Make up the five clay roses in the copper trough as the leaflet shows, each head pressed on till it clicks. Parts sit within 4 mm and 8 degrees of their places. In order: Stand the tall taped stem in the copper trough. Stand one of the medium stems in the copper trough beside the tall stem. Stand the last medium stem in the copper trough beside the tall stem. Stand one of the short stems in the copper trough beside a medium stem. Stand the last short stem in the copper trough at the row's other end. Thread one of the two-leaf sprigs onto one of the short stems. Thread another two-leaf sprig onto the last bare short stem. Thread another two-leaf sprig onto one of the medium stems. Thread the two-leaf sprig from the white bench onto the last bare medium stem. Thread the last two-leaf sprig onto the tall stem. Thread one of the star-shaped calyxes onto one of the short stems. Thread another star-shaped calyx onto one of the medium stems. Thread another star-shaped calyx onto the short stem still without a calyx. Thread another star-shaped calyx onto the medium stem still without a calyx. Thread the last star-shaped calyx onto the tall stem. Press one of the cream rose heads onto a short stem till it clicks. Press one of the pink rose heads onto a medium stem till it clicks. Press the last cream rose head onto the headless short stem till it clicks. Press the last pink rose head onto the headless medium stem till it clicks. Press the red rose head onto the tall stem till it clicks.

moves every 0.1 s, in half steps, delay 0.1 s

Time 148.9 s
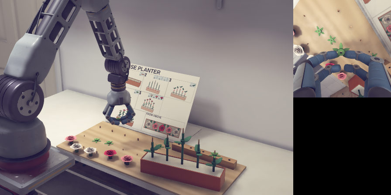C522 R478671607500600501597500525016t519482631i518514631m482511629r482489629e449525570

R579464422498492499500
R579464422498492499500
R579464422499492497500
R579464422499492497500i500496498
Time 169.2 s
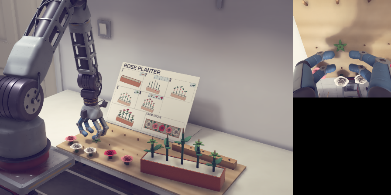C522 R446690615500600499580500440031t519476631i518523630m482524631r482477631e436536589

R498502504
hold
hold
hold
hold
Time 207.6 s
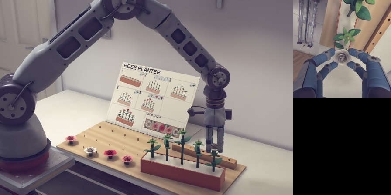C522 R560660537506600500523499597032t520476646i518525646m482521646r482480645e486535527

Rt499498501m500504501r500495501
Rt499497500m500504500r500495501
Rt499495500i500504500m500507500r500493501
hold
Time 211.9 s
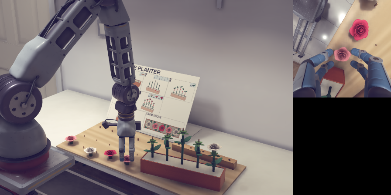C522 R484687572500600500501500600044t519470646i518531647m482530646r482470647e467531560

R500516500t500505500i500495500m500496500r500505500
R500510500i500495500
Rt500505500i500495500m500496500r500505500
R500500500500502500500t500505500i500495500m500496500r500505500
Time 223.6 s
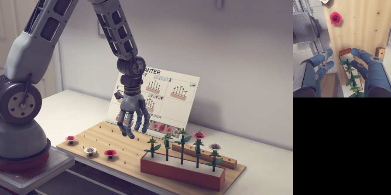C522 R489662570503600498568499573045t518469647i518530646m482531647r482470647e452515546

R404544542502516501500
R407544541502516501500
R407544541503518503500
R408544542503518503500
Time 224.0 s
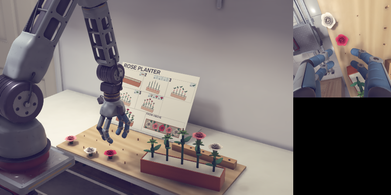C522 R470671578502600499576499565045t518469647i518530646m482531647r482470647e448518558

R412540539503516503500
R426534532502512501500
R443526525502510501500
R462516516502506501500
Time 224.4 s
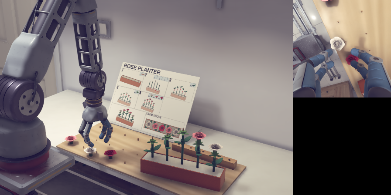C522 R454678586500600500582500557045t518469647i518530646m482531647r482470647e442523571

R478510510501504503500
R491504505
R497502503500502500500
hold
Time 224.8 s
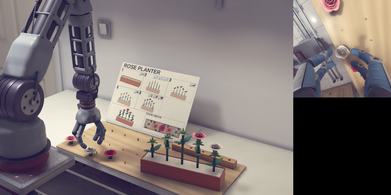C522 R447682589500600500585500553045t518469647i518530646m482531647r482470647e440525576

hold
hold
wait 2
R502508501500498500500
R502516501
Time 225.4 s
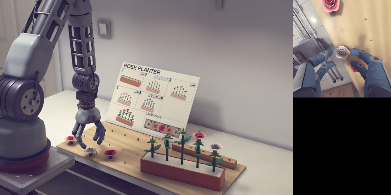C522 R447682589500600500585500553045t518469647i518530646m482531647r482470647e440525576

R502526501498498499500
R500530500
R499530497
R498526495497500501500t500502500i500499500m500498500r500502500
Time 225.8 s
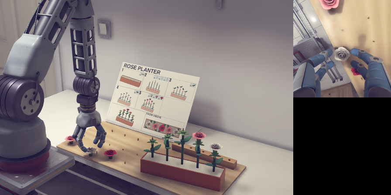C522 R447686589500600500584500554045t518469647i518530646m482531647r482470647e442529579

R499518497t500505500i500496500m500495500r500505500
R500510500m500495500
Rt500505500i500496500m500495500r500505500
Rt500505500i500496500m500495500r500505500
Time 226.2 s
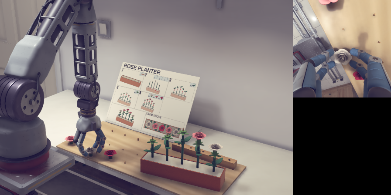C522 R447690588499600499584501554039t518473647i518528646m482528647r482473647e443533582

Rt500505500i500496500m500495500r500505500
Rt500505500i500496500m500495500r500505500
Rt500505500i500496500m500495500r500505500
Rt500503499i500496499m500494498r500505498
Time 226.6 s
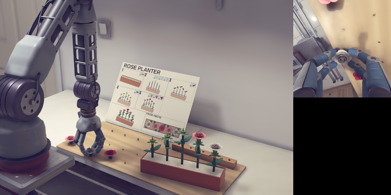C522 R447690588499600499584501554028t518479647i518523646m482522647r482479647e443533582

Rt500511495i500483494m500482493r500517493
Rt500519491i500471487m500471486r500528487
R500498500t500521490i500469485m500470485r500530485
R501486503503500499500i500470486m500473487r500527487
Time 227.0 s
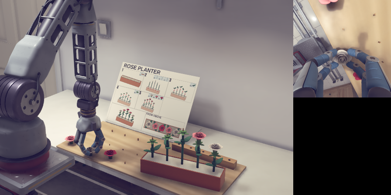C522 R447690588499600499584501554022t519482646i518521645m482517645r482483645e443533582

R503470503r500526488
R508450501m500475488r500525488
R518438495500496500500
R541440481498490499500
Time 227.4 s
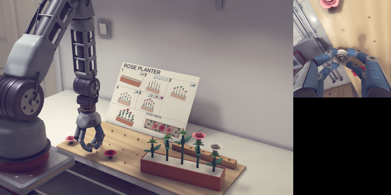C522 R448685589500600500584500554021t520483645i518520645m482516645r482484645e441528578

R566448471496486498500
R582454465496482498500
R588452461496480498500
R593452461496480498500
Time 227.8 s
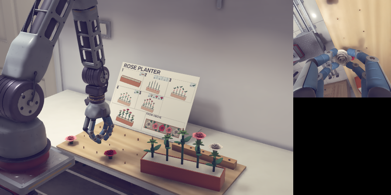C522 R459673584500600499579501561021t520483645i518520645m482516645r482484645e444519564

R591452460497480497500
R591454460497480497500
R591454460496480498500i501470486m501475489r501525488
R593452461496480498500
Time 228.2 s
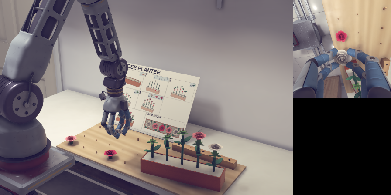C522 R478664575502600497569500572021t520483645i518520645m482516645r482484645e447514551

R590452462497480497500i501470486m501476489r501525488
R588454461497482497500i501470486m501476488r501525488
R585458464497482497500i501470486m501476489r501525488
R571464469497484497500i501470486m501476489r501525488
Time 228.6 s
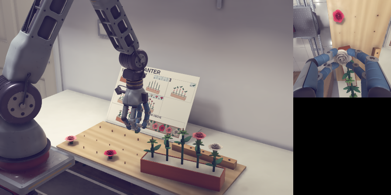C522 R496654567504600496559501581021t520483645i518520645m482516645r482484645e450512542

R555470476496488498500i502470486m502476489r502525488
R535482485498494499500i502470486m502476489r502525488
R521490492498496499500t498520491i502470486m502476489r502525488
Ri502470486m502476489r502525488
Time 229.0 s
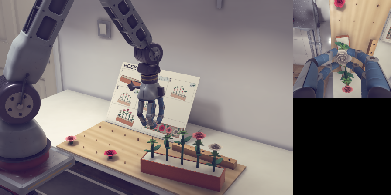C522 R508648562505600495551502586021t520483645i518520645m482516645r482484645e452512537

Ri502470486m502476489r502525488
Ri502470485m502476488r502525488
R500500500i502470485m502476489r502525488
Ri502470485m502476489r502525488
Ri502470485m502476489r502525488
Ri502470485m502476489r502525488
Rt497520491i502470485m502476489r502525488
Ri502470485m503476489r503525488
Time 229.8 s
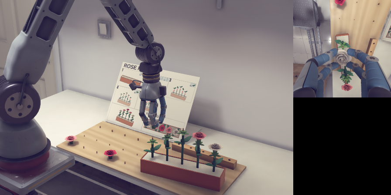C522 R509648562505600495551502586021t520483645i518520645m482516645r482484645e452512537

Ri503470485m503476489r503525488
Ri503470486m503476489r503525489
R499506502504498502500i503470486m503476489r503525489
R497514501505498504500i503470485m503476489r503525488
R497524501506498507500i503470485m503476489r503525488
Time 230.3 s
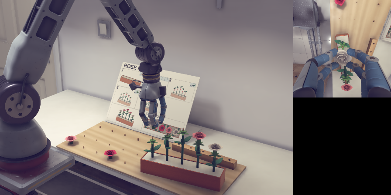C522 R509648562505600495551502586021t519482645i518520645m482516645r482484645e452512537

R497530503507498508500i503470485m503476489r503525488
R497530503506498507500i503470485m503476489r503525488
R497526501505498504500i503470485m503476489r503525488
R499520502i503470485m503476489r503525488
